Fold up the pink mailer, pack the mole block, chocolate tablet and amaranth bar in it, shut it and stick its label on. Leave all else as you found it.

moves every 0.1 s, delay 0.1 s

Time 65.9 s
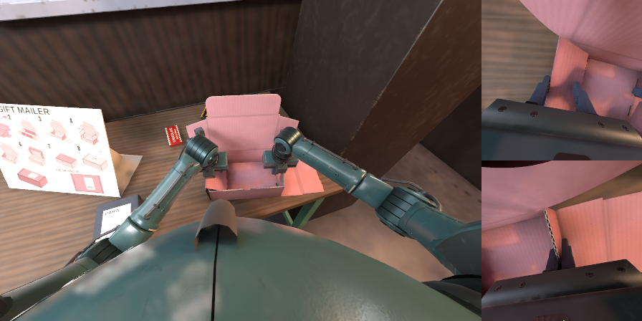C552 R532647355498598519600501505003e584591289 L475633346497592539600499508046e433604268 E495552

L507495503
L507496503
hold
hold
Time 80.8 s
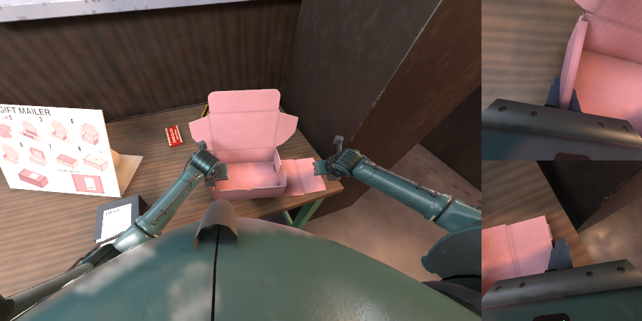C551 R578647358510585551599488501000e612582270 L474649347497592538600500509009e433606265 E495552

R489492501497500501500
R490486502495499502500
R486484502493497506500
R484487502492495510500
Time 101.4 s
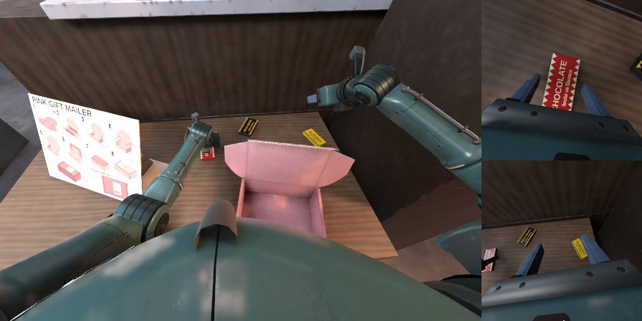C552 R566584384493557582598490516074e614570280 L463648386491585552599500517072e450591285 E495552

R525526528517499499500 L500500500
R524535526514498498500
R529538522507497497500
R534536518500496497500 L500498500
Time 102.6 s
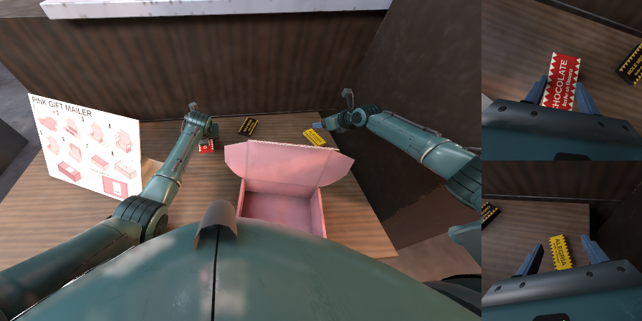C552 R581627401481572567593491536074e604569293 L463637386491585552599500517055e450592284 E495552

R498503499
hold
hold
hold
R500500500
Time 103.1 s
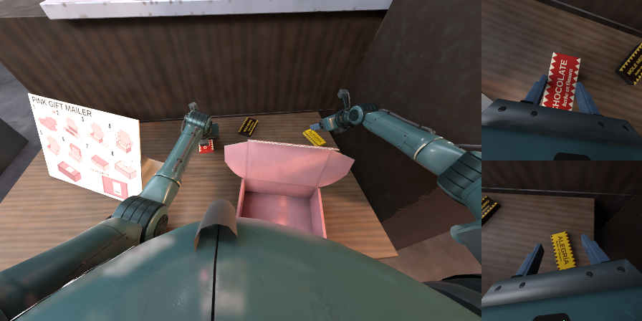C552 R581628401481574565593491536074e603569293 L463637386491585552599500517055e450592284 E495552

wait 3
R498513502500499500500 L494494480501502500500e488518481
R495526504 L489489460501505500500
R495532503500499499500 L485488449501507500500
R498531502500499499500 L485487449501507500500
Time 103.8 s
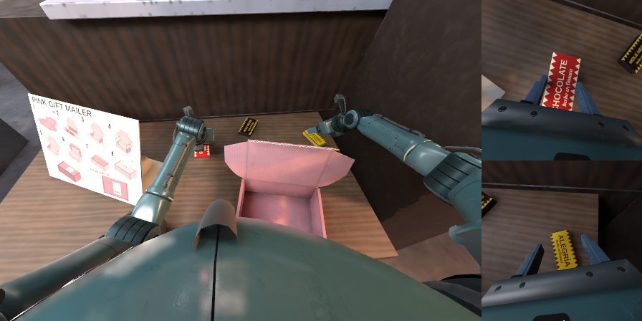C552 R579636402481574565592491538074e597573296 L460633373494584554599500511055e443602272 E495552

R500527501 L485487448500507500500
R500519500500500500469 L485487448500507500500
R500509500 L485487448501507500500
L485487448501507500500
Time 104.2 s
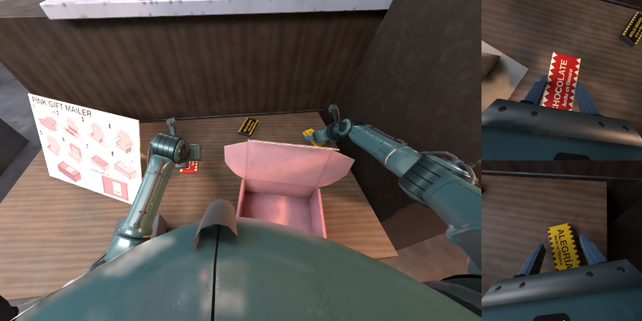C552 R579645403480574565592491538059e591577297 L453628351500583556600500501055e434610253 E495552

R500500500 L485487448500507500500
L485487448500507500500
L485487448501507500500
R500498500 L484487449501506500500
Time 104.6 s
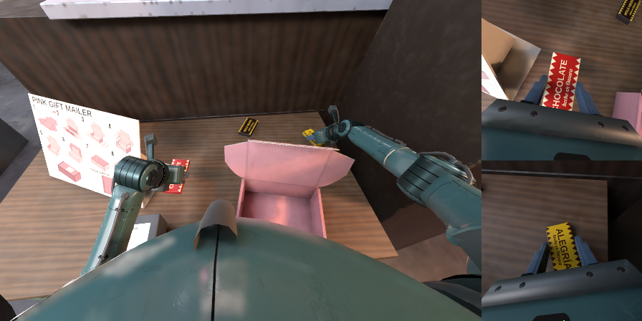C552 R579645403480574565592491538050e591577297 L447622329505582557600500491055e424611234 E495552

R500489500500500500490 L485488452500506500500
R500476500 L487489456500506500500
R498464496501500501500e529481491 L492492472
R493456490 L497497489
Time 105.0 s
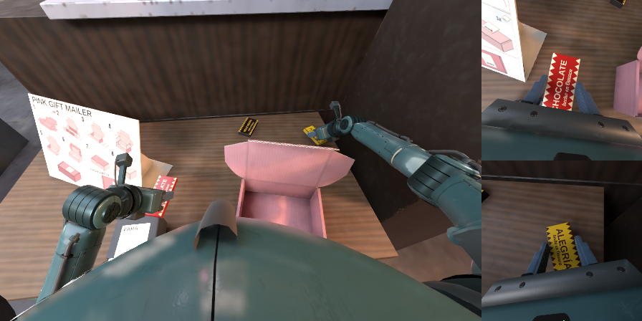C552 R579636402480573565592491538049e598572295 L442618312510582557599500483055e416608218 E495552

R488454483502500502500
R483454477503500503500
R482454474503500504500
R482453473503500504500
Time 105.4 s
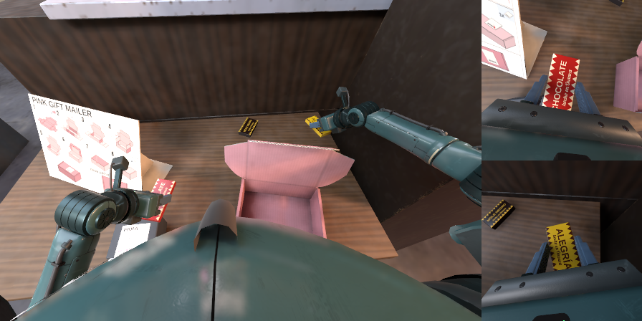C552 R573617393479570568593492537049e612565287 L442618312509582556599500483055e416608218 E495552

R483453474503500504500
R483454474503500504500
R484453474503500504500
R485453473504500503500
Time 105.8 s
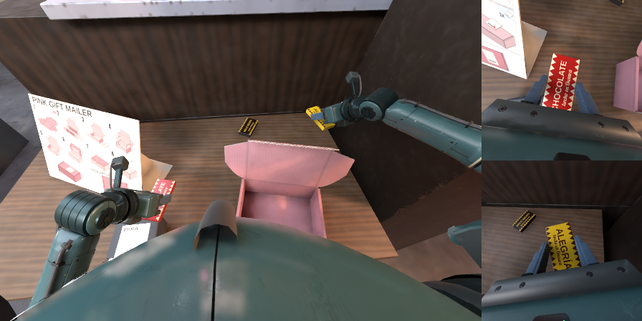C552 R566598381476566571593495536049e620558279 L442618312509582556599500483055e416608218 E495552

R485453473504501503500
R486453473503501504500
R486452473503500504500
R487452473503500503500
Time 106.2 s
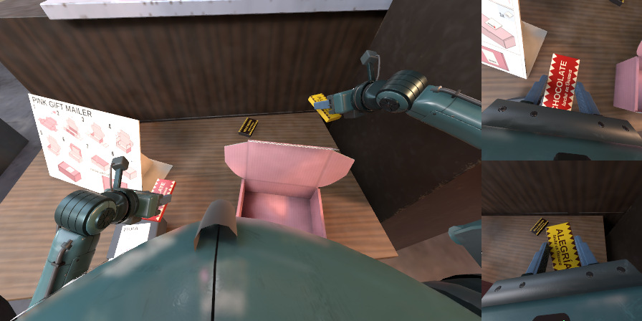C552 R561578369474561575594498535049e625551273 L442618312509582556599500483055e416608218 E495552

R487454474503500503500
R489459477503500503500
R493474486
R497490495
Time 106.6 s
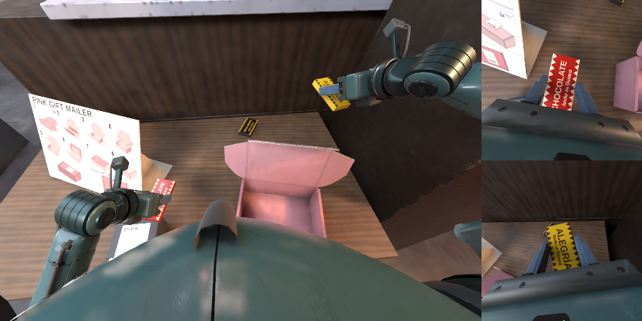C552 R556563360472558577594499534049e627546270 L442618312509582556599500483055e416608218 E495552

R499499500
hold
hold
B498501494
B494502483
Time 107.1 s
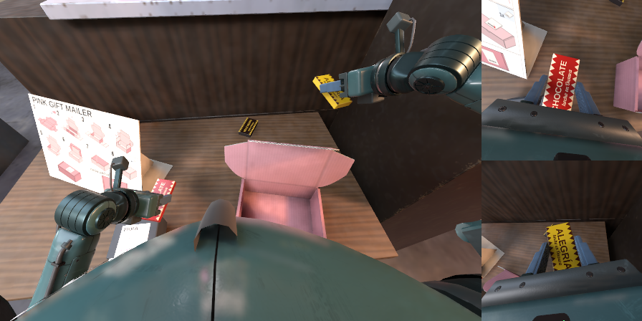C552 R556562360472558577594500535049e627546269 L442618312509582556599500483055e416608218 E495552

L500499499 B490504469
B486505457
B482507446
B479509436
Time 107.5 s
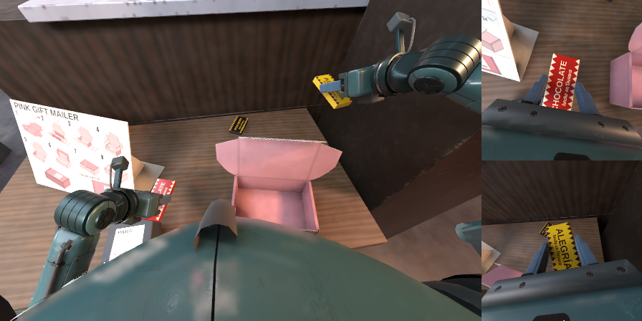C552 R556562360472558577594500535049e628546265 L442618312509582556599500483055e416608218 E495552

B477510429
B476510425
B476510422
B476511422
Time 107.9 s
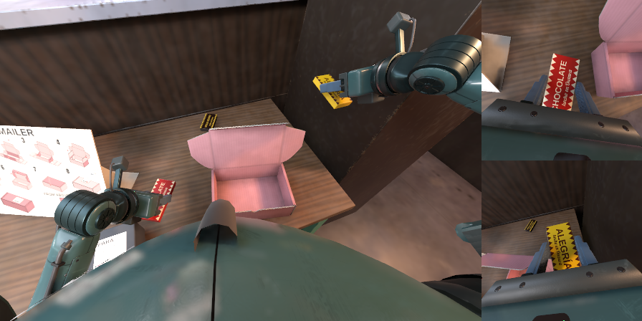C552 R556562360472558577594500535049e628546264 L442618312509582556599500483055e416608219 E495552

B476511425
B477510429
B480508436
B483507445
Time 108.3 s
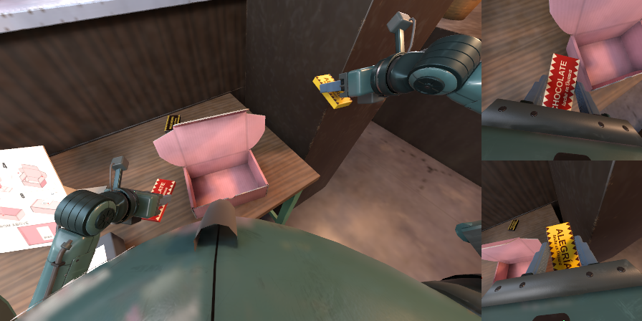C552 R556562360472557577594500535049e628546266 L442618312509582556599500484055e416608219 E495552

B486506456
B490504468
B494502482
B498501492
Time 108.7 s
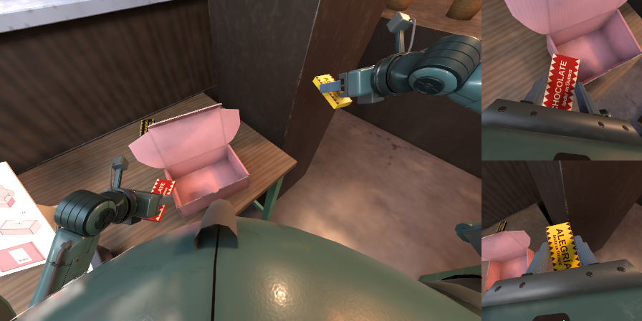C552 R556562360472557577594500535049e627546269 L442618312509582557599500483055e416608218 E495552

L500500501500501500500 B499502490
B499503478
B499505464
B498507452
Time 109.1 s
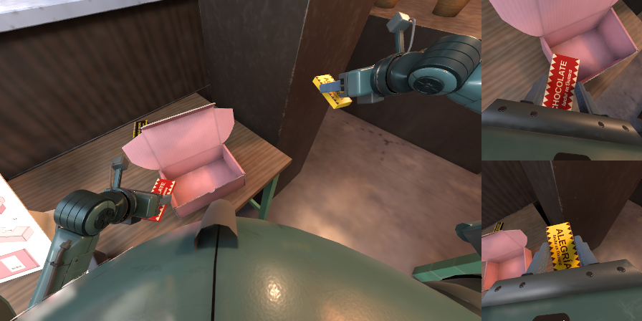C552 R556562360472558577594500535049e628546268 L442618312510582556598500483055e416608219 E495552

B497509442
B497511433
B497512427
B497512423
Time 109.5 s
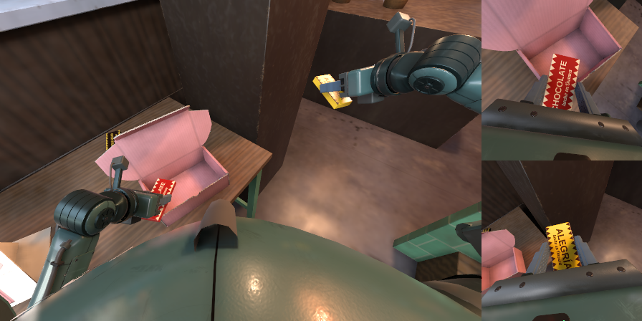C552 R556562360472558577594500535049e628546266 L442618312510582556598500483055e415608220 E495552

B497512421
B497512422
B497512425
B497511431
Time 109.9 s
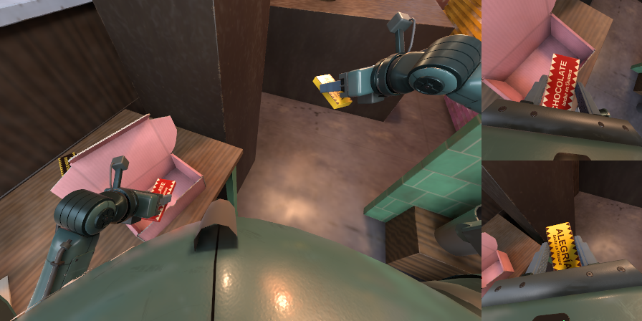C552 R556562360472558577594500535049e628546266 L442618312510582556598500483055e415608220 E495552

R500500500 B498509440
B498508449
B499506461
B499504474
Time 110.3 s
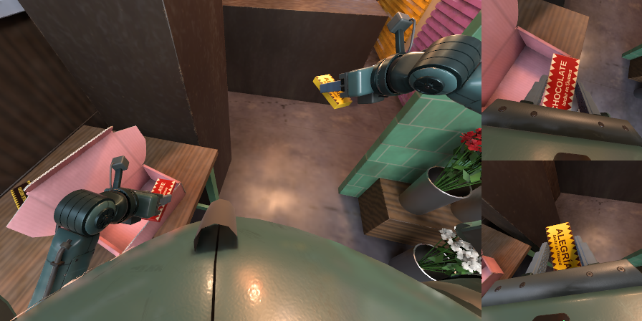C552 R556562360472558577594500535049e627546268 L442618312510582556598500483055e415608219 E495552

B499502487
hold
hold
hold
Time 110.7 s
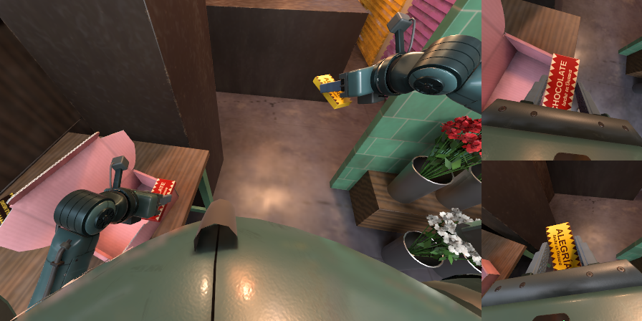C552 R556562360472558577594500535049e627546270 L442618312510582556598500483055e416608218 E495552

hold
hold
L492500503500493500500
L483500507500485500500
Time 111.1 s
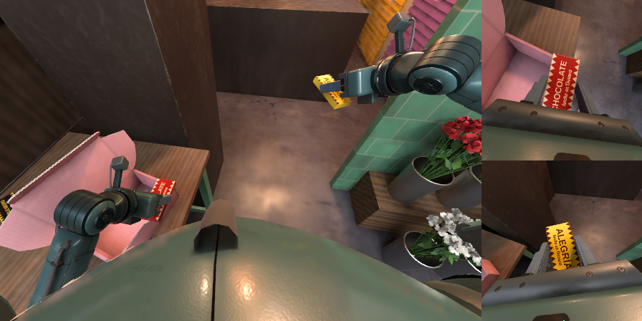C552 R556562360472558577594500535049e627546270 L441618312509582556599500483055e416608218 E495552

L479499509499482500500
L480499510499481499500
L480499509500482499500
L480500509500482500500
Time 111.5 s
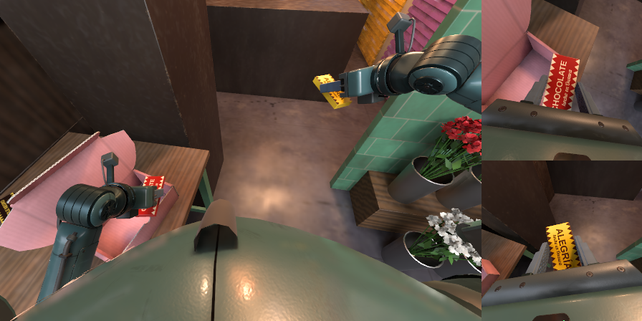C552 R556562360472558577594500535049e627546270 L433618316495583556600499510055e421610222 E495552

L481499508500482500500
L482500507499481500500
L482500504499481500500
L482501499499482500500
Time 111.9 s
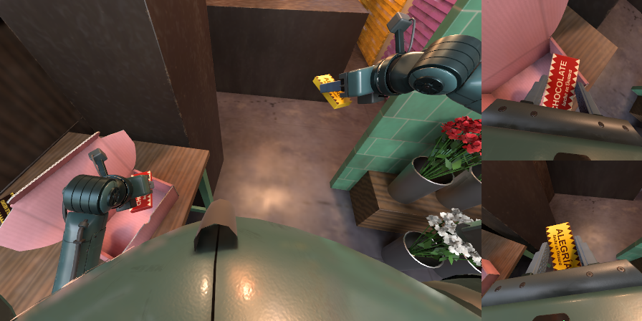C552 R556562360472558577594500535049e627546270 L425618319481583552593499536055e426612228 E495552

L484502492500482500500
L487503487500482500500
L490503484499482500500
L491503482499482500500
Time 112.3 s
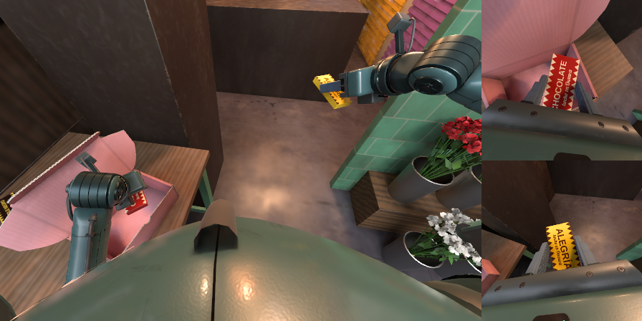C552 R556562360472558577594500535049e627546270 L418619315468584545581499559055e431613227 E495552

L492503481500482500500
L492504480500482500500
L492504480499482500500
L491504480499482500500
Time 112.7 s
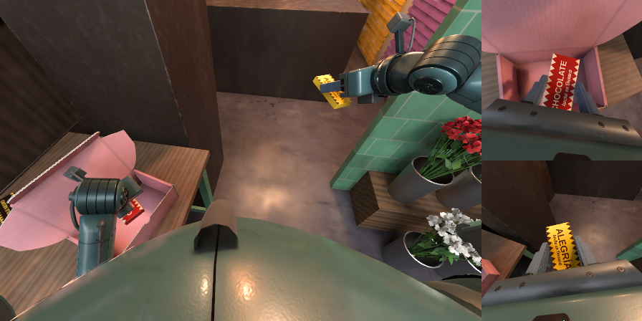C552 R556562360472558577594500535049e627546270 L415620307458584534562499578055e437613224 E495552

L491503480499482500500
L492503481499483499500
L495502488500489500500
hold
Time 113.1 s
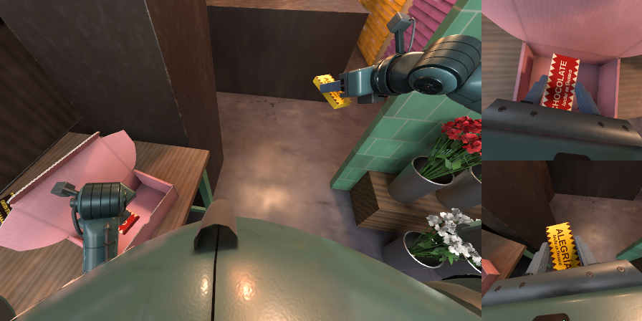C552 R556562360472558577594500535049e627546270 L411622299452585522541500591055e442613222 E495552

hold
hold
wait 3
L499500501
hold
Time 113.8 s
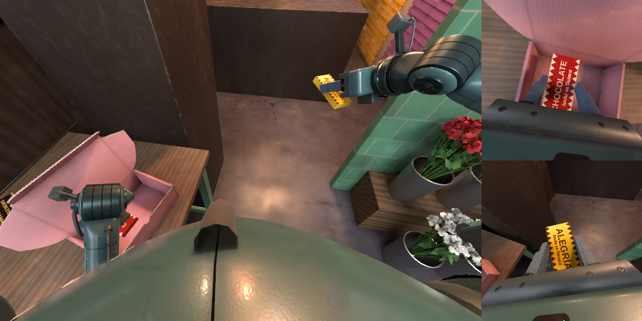C552 R556562360472558577594500535049e627546270 L411622299451585521540500592055e442613222 E495552

L500500500
hold
L499501500
L489512504
L481524507e489499496
L484534506
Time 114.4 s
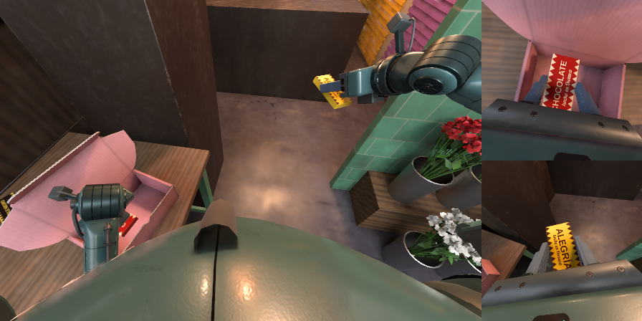C552 R556562360472558577594500535049e627546270 L408626300451585521540500592055e440613221 E495552

L493539502
L499538500
L501535500
L501527500
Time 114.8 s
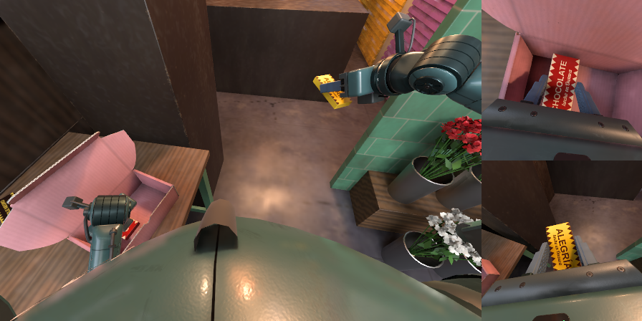C552 R556562360472558577594500535049e627546270 L405641301451584521540500592055e440612216 E495552

L501519499500500499513
L501509499
hold
hold
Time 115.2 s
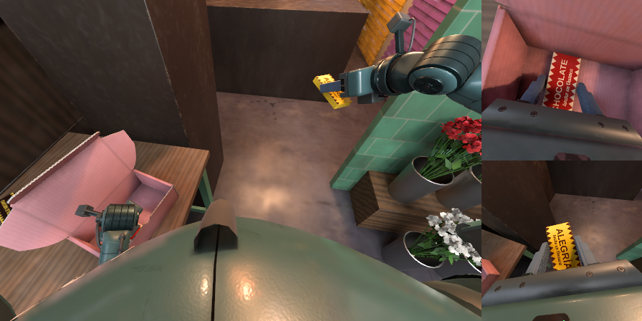C552 R556562360472558577594500535049e627546270 L405648301451585521540500592068e441612215 E495552

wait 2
L500498501
L500489501
L500477500
L500462500e495501509
